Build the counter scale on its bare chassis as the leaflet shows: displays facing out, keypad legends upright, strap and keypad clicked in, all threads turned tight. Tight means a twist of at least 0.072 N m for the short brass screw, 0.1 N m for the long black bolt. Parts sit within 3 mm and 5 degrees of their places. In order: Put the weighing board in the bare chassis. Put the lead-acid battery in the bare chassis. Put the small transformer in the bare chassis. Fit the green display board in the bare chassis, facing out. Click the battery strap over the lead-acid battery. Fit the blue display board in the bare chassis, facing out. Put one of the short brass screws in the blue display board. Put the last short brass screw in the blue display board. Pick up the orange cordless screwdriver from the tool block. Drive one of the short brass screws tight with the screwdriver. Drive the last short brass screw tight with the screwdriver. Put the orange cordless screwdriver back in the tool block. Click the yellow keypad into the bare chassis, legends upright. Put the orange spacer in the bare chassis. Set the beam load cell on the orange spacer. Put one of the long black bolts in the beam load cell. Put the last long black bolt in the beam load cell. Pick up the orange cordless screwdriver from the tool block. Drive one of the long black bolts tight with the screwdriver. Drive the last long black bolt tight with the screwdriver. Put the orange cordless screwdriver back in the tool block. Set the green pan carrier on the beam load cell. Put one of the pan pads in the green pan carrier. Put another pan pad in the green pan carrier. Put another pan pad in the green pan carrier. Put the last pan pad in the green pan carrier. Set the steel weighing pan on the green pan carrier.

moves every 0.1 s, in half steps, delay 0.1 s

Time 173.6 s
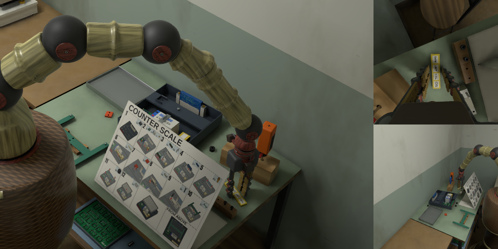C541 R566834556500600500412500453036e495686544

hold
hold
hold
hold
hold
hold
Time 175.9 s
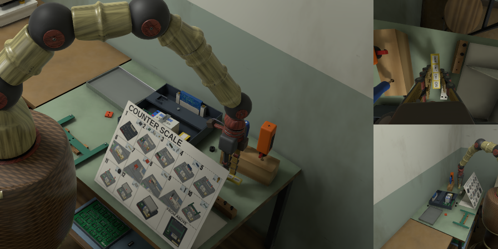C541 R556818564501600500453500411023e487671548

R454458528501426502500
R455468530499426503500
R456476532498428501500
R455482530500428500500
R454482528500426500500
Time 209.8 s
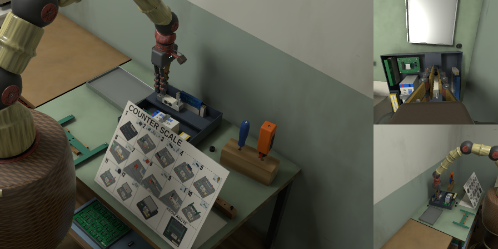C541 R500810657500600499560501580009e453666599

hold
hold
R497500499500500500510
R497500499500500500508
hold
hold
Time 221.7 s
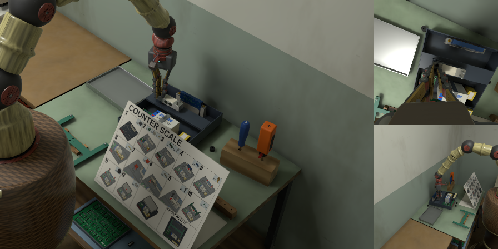C541 R499811651500600499595500468009e453664597

hold
hold
R501490497
R501480495
R509464488500494500540
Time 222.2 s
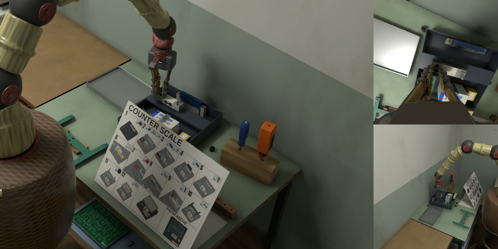C541 R499811651500600498595500468017e453664597

R525448475500488500540
R548438459500478500540
R569436444500470500540
R585438432500464500540
R592440428500460500500
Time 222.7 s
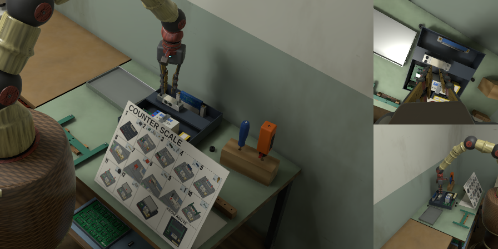C541 R508799644500600499598500482023e455657589

R595446426500458500500
R594454424498458501500
R594458424497456499500
R596460423499456498500
R596460423499456498500
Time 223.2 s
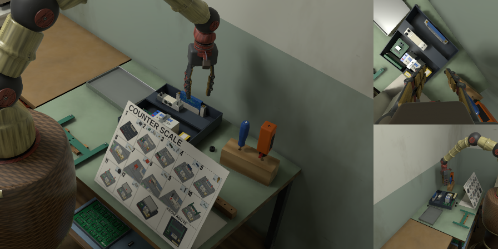C541 R531787626499600499599501516058e465653576

R598458422499456498500
R598462422499456498500
R598464422500458500500
R597470420500456500500
R597474420501456497500
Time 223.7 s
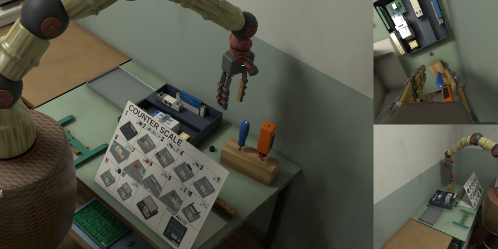C541 R560777604499600500582501557057e477656565

R594480424501458497500
R587484428499460498500
R570490441499466498500
R548494459501478497500
R524494478501488497500
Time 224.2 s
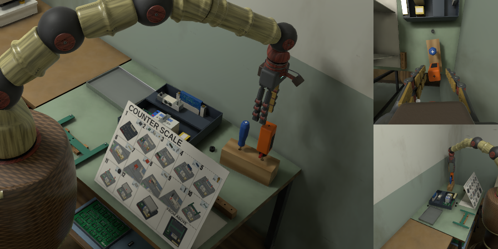C541 R585773585499600500556501583057e489668556

hold
R496494498
R495494499499500498500
hold
R498500497
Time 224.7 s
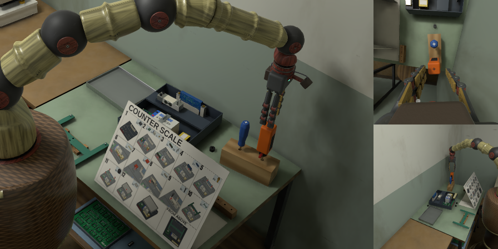C541 R588773582500600500552500586057e491670554

R498504497
R495514496
R493524497
R492538495
R495546496
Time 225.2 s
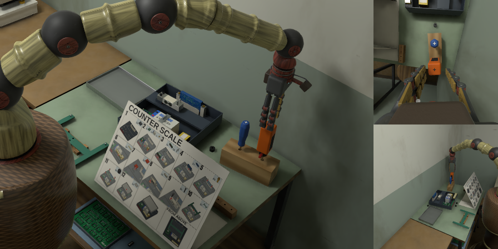C541 R588776582500600500552500586057e491671554

R495552496
R496552498501498497500
R497550499
R496546498
R496536498
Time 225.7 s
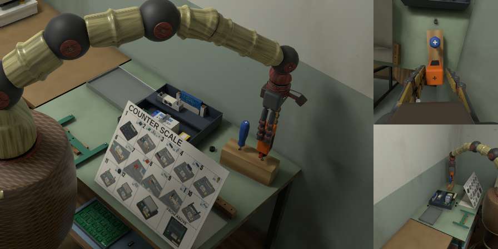C541 R588790582501600500551500586057e494678555

R497522499
R497510499
hold
hold
R496494498500500500472
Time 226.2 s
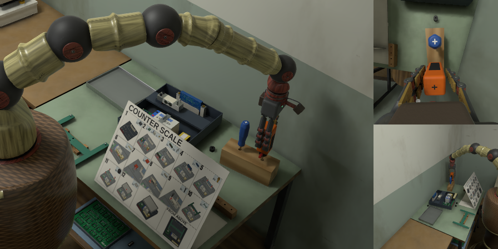C541 R588797582501600500551500586057e495681555

hold
hold
hold
hold
hold
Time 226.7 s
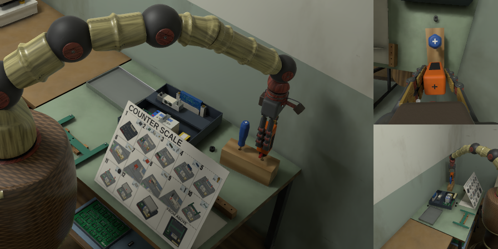C541 R588797581501600500551500586047e495681555

hold
hold
hold
hold
hold
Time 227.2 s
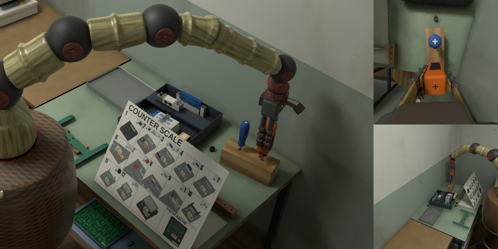C541 R588797581501600500551500586041e495681555

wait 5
R495494499
hold
hold
R495484499
R495472499
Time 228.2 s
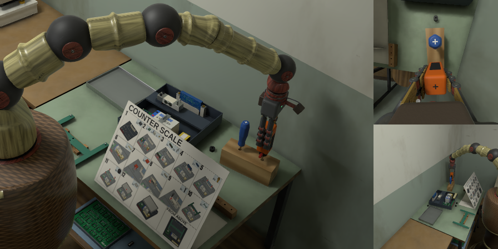C541 R588797581501600500551500586041e495681555

R495448499
R495430499
R495412499
R495408499
R497404499
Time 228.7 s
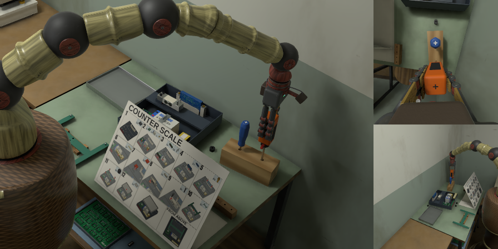C541 R587784581501600500551500586041e492673555

R497408499
R493408504
R485410509
R467412523
R450416537
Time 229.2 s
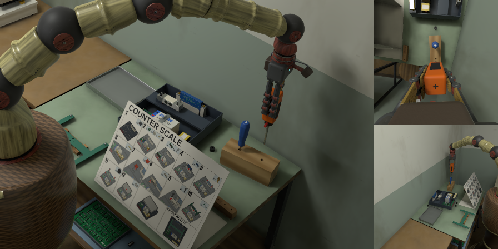C541 R586761583501600500551500586041e487662554

R432420553
R423426561
R415438568
R413452569
R411472573
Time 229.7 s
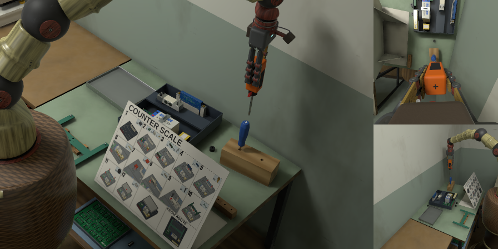C541 R572744595502600500551499586041e473646558

R408490575
R404504577
R405508579
R403510580501500502500
R402510578
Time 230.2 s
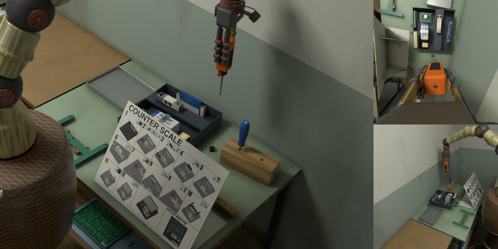C541 R546741617501600499551500586041e459637566

R406514576
R406520573
R412536570
R418550566
R424568563
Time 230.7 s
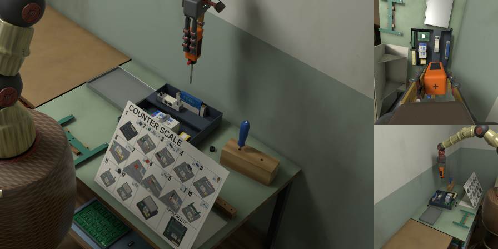C541 R522748638501600499551500586041e449635574

R429574560
R433572552
R441560545
R456542532
R472526519
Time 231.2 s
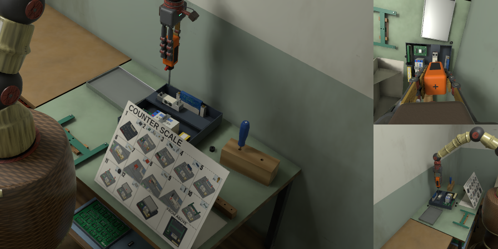C541 R506765652501600499551500586041e445641585

R485508507
hold
R499494498
hold
hold
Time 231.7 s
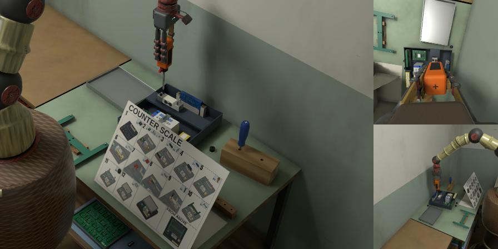C541 R501771656501600500551500586041e444643587

hold
hold
R499494498
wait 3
R498498497
R498504497498500501500
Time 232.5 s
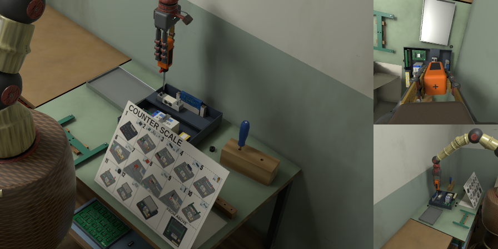C541 R501771656501600500551500586041e445643587

R498510497
R499512498
R499508498
R498506497
R498508497
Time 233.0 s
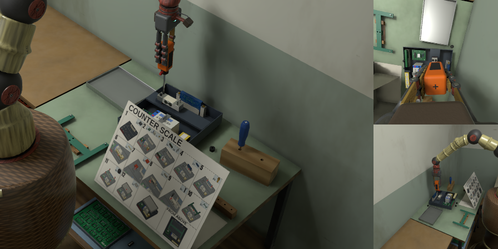C541 R502774656500600499551501586041e446645588

hold
hold
R496508498
hold
hold
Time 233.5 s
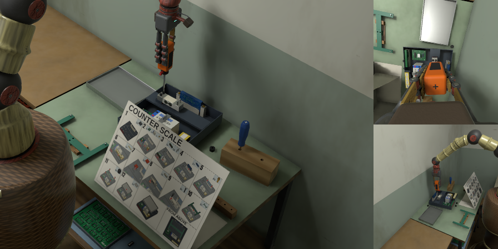C541 R502774656500600499551501586041e446646589

R497508495
hold
R497510495
hold
hold
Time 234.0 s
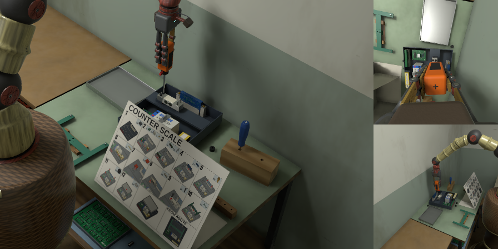C541 R502774656500600499551501586041e446646589

hold
hold
hold
R497510495
hold
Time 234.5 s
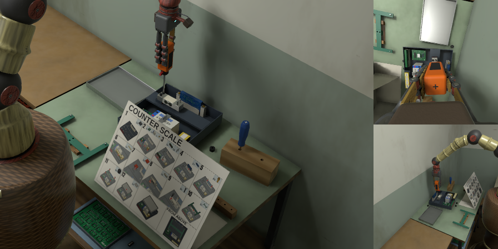C541 R502774656500600499551501586041e446646589

hold
hold
R498510497
hold
R495510496
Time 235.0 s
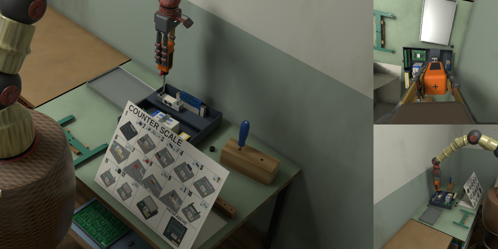C541 R502774656500600499551501586041e446646589

R495510496
hold
hold
hold
hold
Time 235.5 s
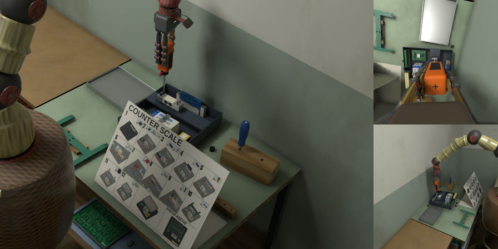C541 R502775656500600499551501586041e446646589

hold
hold
hold
hold
hold
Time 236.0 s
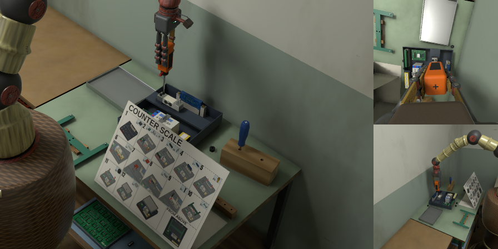C541 R502775656500600499551501586041e446646589

hold
hold
hold
R497502495
R497498495
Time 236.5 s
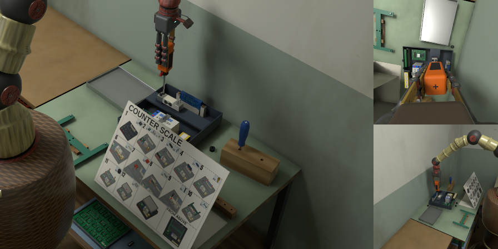C541 R502775656500600499550501587041e446646589

R497494495500498500500
R497490495500494500500
R497478495
R495468496
R491472494
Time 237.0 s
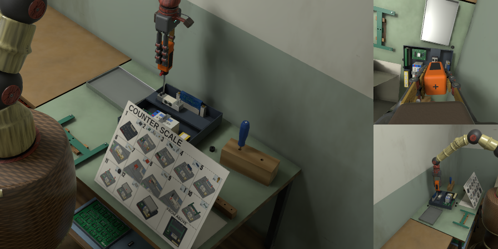C541 R502773655500600499547501588041e446645588

R488486488500502500500
R486494485
R489494486500502500500
R492492491500502500500
hold
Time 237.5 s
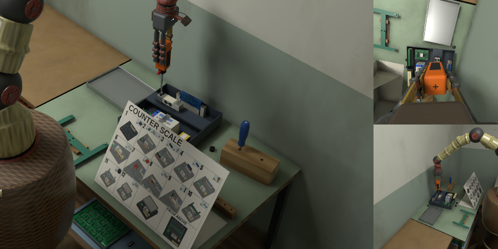C541 R500771653500600499549501587041e444642586

hold
hold
R497500499
R496504498
R498510497502500499500
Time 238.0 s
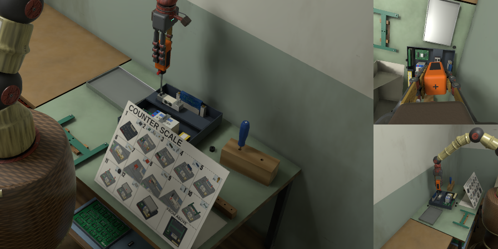C541 R499771653500600499549501587041e444642586

R498512497
R497510499
R497506499
R497508499
hold
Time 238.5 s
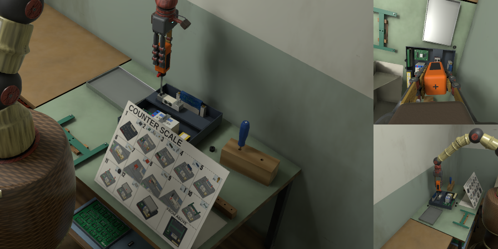C541 R499774653500600499549501587041e444643586

hold
hold
R498508497
hold
hold
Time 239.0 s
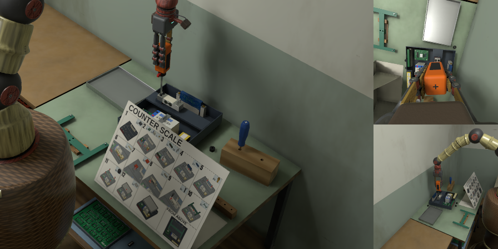C541 R500774653500600499549501587041e445644587

R496510498
hold
hold
hold
hold
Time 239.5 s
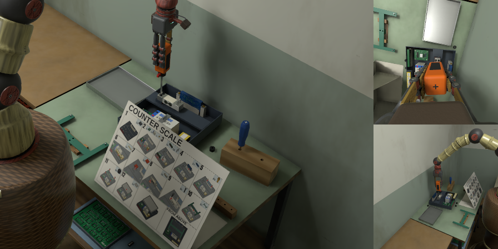C541 R499774653500600499549501587041e445644587

hold
R497510495
hold
hold
R496510498
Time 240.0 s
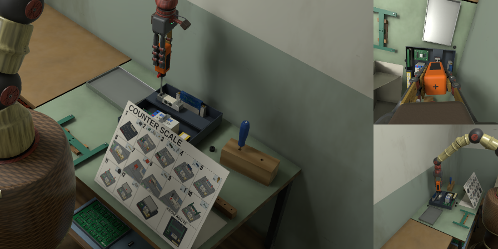C541 R499774653500600499549501587041e445644587

hold
hold
hold
R498510497
hold
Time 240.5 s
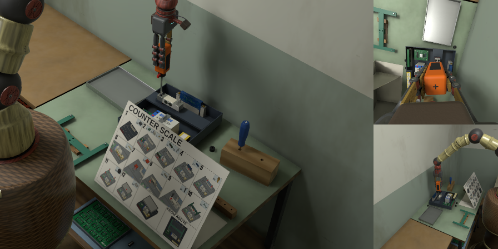C541 R499775653500600499549501587041e445644587

hold
hold
hold
hold
hold
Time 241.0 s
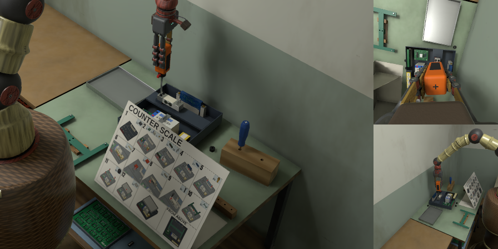C541 R500775653500600499549501587041e445644587

hold
hold
hold
hold
hold
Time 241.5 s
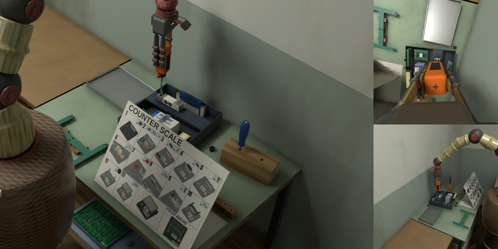C541 R500775653500600499547501588041e445644587

hold
R496502498
R496498498
R496494498500498500500
R496490498500494500500
R495478496
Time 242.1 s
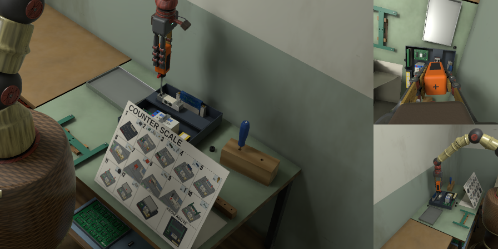C541 R500775653500600499547501588041e445644587

R497466495
R505462490
R516464483
R533454470
R549436458
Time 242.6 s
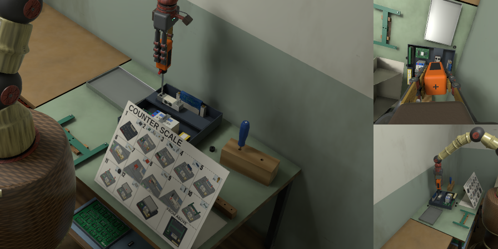C541 R500770652500600499545501589041e444641584

R562420448500502500500
R568414442
R572420437
R576428437499502498500
R582446431
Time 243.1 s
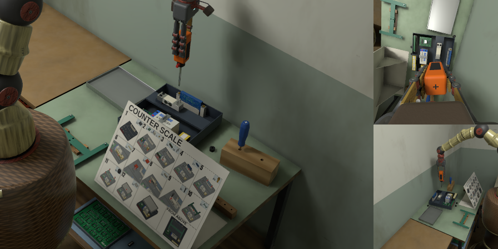C541 R517751638499600500546501589041e447635574

R587460428499502498500
R591474423500502500500
R593476422500504500500
R593478422
R590478422
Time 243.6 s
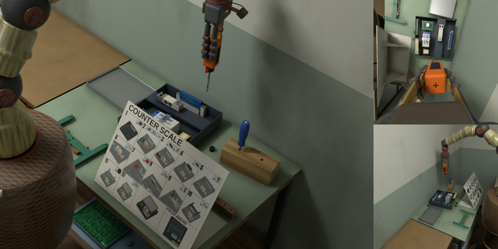C541 R539742621499600500548501588041e458636566

R590482422498502497500
R590490424
R587508428501502497500
R584528430
R582548431499504498500
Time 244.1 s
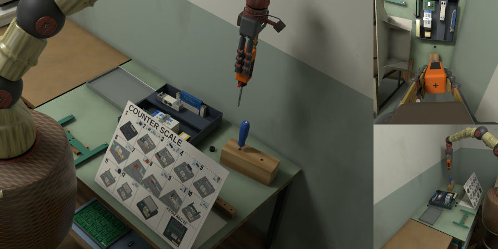C541 R566740599499600499550501587041e472645559

R577558434
R564566444
R550568455
R529574471501502497500
R512576486
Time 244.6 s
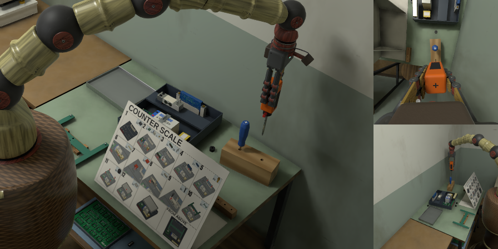C541 R586757584499600499551501586041e487662555

R501574495
R497564499
R496546500
R497526499
R496510498
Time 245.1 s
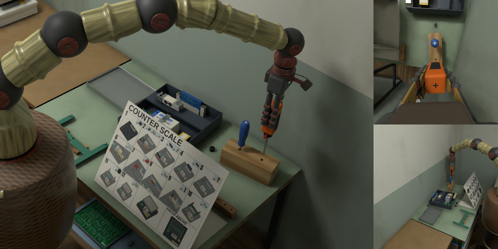C541 R588775582500600499552501586041e492671554

hold
R495492499
hold
hold
hold
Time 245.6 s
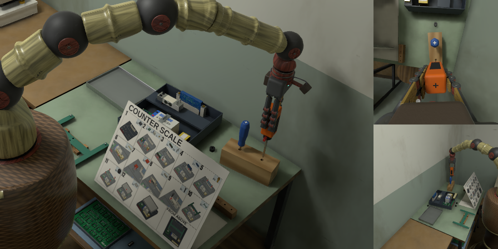C541 R588777582500600499552501586041e492672554

R497498499
R496502498
R495508499
R495512499503500501500
R495522499
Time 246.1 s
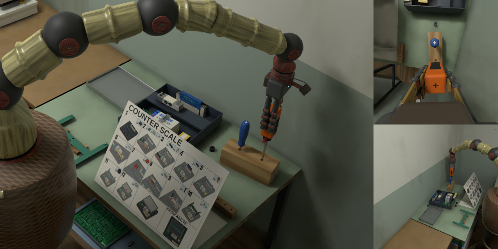C541 R588779582500600499552501586041e492673555

R496532498
R497544499
R497558499
R495576499
R497550499
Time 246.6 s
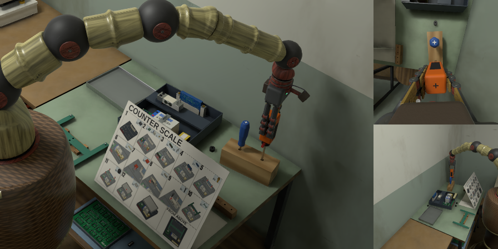C541 R588788582500600500552500586041e494679555

R496514498
R492502498
hold
R495496499
hold
